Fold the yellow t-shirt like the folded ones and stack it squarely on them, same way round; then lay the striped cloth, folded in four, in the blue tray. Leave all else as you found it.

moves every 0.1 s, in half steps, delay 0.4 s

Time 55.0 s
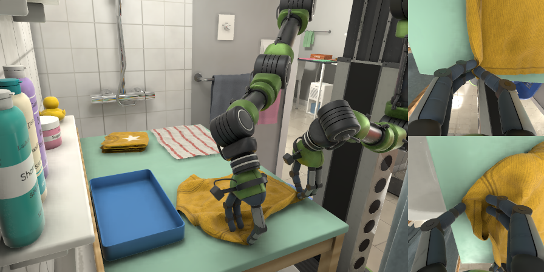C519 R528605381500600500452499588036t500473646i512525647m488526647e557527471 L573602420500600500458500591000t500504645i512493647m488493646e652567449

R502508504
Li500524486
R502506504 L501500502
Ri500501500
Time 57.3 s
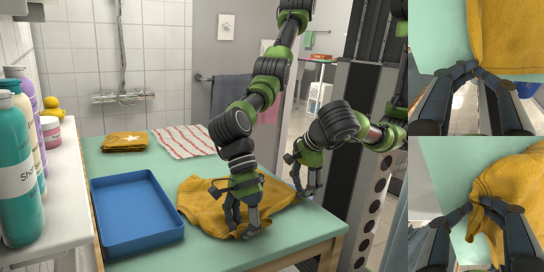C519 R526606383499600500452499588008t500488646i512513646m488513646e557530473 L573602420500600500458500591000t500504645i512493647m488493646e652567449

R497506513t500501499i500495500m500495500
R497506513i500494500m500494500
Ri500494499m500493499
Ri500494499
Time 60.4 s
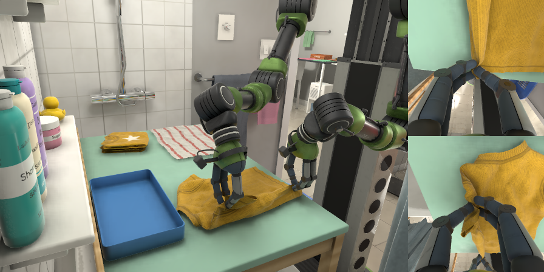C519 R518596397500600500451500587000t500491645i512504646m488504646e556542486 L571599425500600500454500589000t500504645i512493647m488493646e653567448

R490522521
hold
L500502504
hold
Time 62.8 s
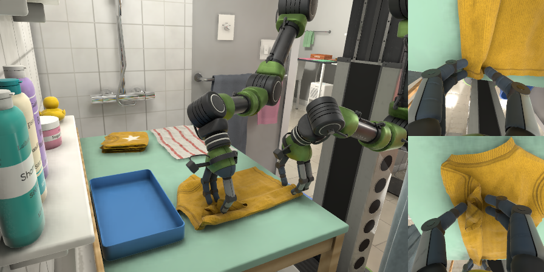C519 R514602404500600500451500587038t500472645i512527646m488527646e556545490 L568602429500600500452500588035t500527645i512475646m488475647e654566447

R494498514498502501500 L495500512
R492498515 L494500514
R491498518 L495498516
R491500522 L493498517
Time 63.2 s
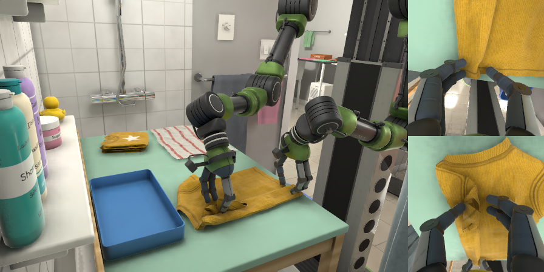C519 R514602406500600500451500587037t500472645i512526646m488526646e556546491 L568602431500600499451500587034t500526645i512475647m488475646e654566447

R489498526 L492498520501498502500
R486498530 L490498521
R485498532 L489498523
R481498534 L489498523
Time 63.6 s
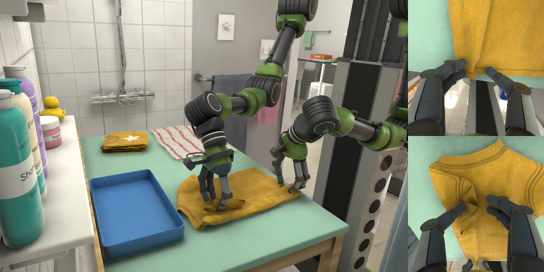C519 R512602408500600499452501588036t500473645i512526646m488526646e556547493 L567602433500600499451500587034t500526645i512475647m488475646e654566446

R482498536 L486498525500498500500
R483498538 L487498527
R483496538 L486496530
R482488540 L484490531
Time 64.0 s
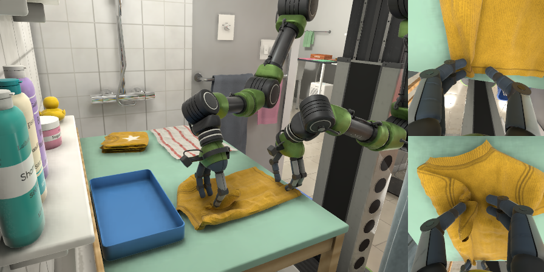C519 R510602412500600499452501588036t500473645i512526646m488526646e556549496 L565602436499600500451500587034t500526645i512475647m488475646e654566445

R482478540500502500500 L481480534500498500500
R483462542 L478466536
R482450545500504500500 L476454541
R483446547502504499500 L473450543500498500500
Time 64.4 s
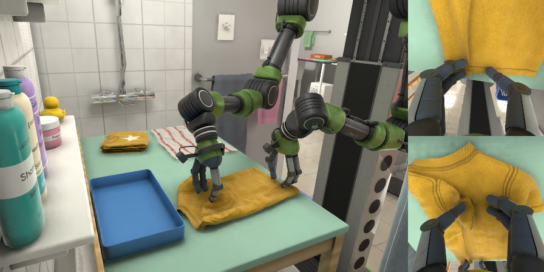C519 R507601418500600499452501588036t500473645i512526646m488526646e555550499 L562602440500600500450500587034t500526645i512475647m488475646e653567444

R481448550502506499500 L472452546
R479456551 L470458547
R478466554500504500500 L469466549500498500500
R479474556500504500500 L468474552
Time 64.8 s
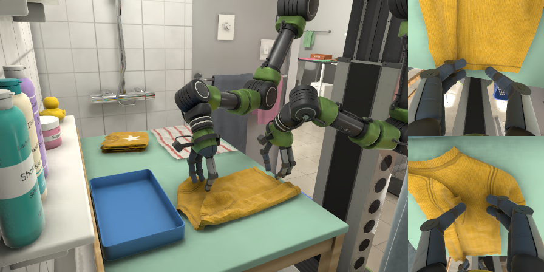C519 R504595425500600499454501589036t500473645i512526646m488526646e555552503 L559596445500600499449500586034t500526645i512475647m488475646e649567442

R479478560500504500500 L469478554501496502500
R478484563501504502500 L467482555
R477488561501504502500 L469486554
R483492547 L476492541
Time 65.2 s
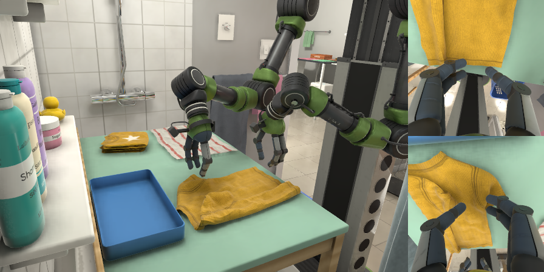C519 R501589432500600499456501590036t500473645i512526646m488526646e554553506 L554591453500600499448501586034t500526645i512475647m488475646e643568440

hold
hold
hold
hold
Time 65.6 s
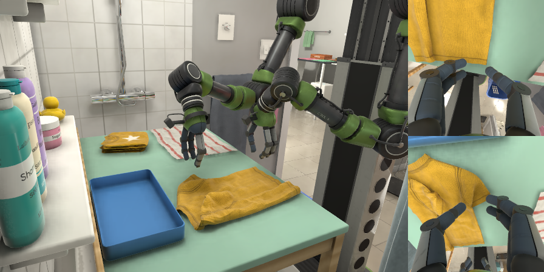C519 R497587441499600499458500591036t500473645i512526646m488526646e554555510 L549588461499600499447500585034t500526645i512475647m488475646e637568440

hold
hold
hold
R502498499 L502500499
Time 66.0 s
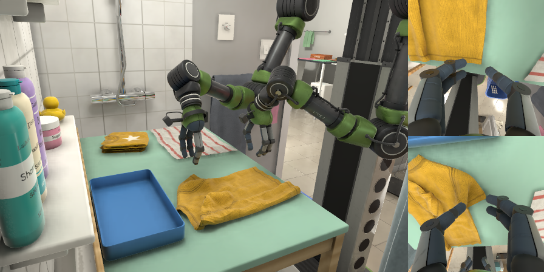C519 R497587443500600500458500591036t500473645i512526646m488526646e554555511 L548588462499600500447500585034t500526645i512475647m488475646e636568440

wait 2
R502500499
hold
L503498501
hold
R503506501500504500500t500503500i500499500m500498500 L503506501t500498500i500502500m500502500
R503518501500508500500t500513496i500491498m500491498 L502518499t500487496i500510497m500509497
R505532502500512500500t500503499i500498500m500498500 L502530499501500497500t500497499i500503499m500502499
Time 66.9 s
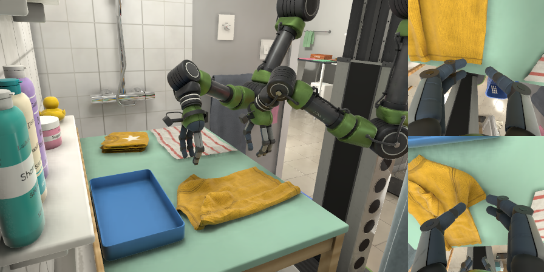C519 R497587442500600500458500591036t500473645i512526646m488526646e554555511 L548588462499600500447500585034t500526645i512475647m488475646e636568440

R507540501500516500500t500513495i500489497m500489497 L501538497t500487495i500511497m500511497
R507544501500516500500t500496502i500501501m500501501 L501542497t500504502i500498502m500499502
R507544501500518500500t500496502 L501542497t500496500i500503500m500503500
R507544501500518500500 L503542496t500507503i500495502m500496502
R507544501500518500500 L501542497i500497501m500497501
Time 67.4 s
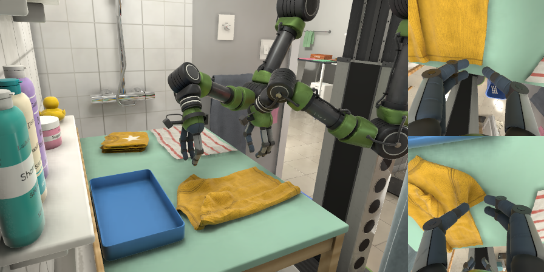C519 R497590443500600500462500592024t500480643i512522646m488521646e556556512 L548591461500600500447500585021t500519643i512481645m488480645e637568440

R507544501500516500500 L503542496
R507546501500516500500 L501542497
R504536500500514500500 L502534499
R503524501 L502522499
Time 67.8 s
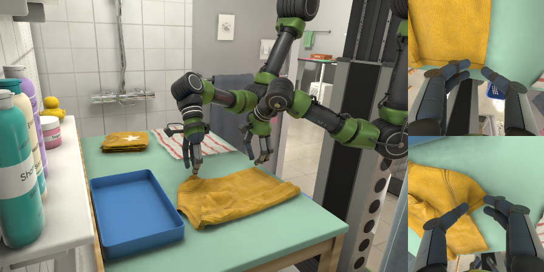C519 R498597442500600500470500596027t500477645i512522646m488522646e559558513 L548598461501600500447500585020t500519644i512481646m488481646e640568440

hold
hold
R503500501
hold
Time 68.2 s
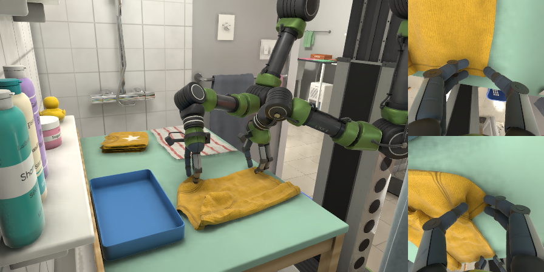C519 R498604442500600500479500598028t500477645i512522646m488522646e561559515 L548604460501600500447500585026t500522645i512479647m488479646e641568440

hold
R503500501 L501500502
R501502502 L501502502
R501504502 L501504502
R501506502 L503506501
Rt500499500 L503508501
